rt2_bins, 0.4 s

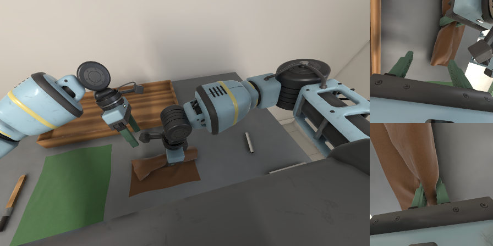R 380 -22 15, 0 14 -99, 100 -1 0, 18. L 451 79 106, -34 -24 -91, -94 2 35, 75. Base. Head -14 52. Camera 160 -19 500, 60 -15 -78, -25 -97 0

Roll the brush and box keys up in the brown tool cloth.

0 130 127 130 131 112 128 217 128 128 128 128 128 128 81 128 128 128 128 128
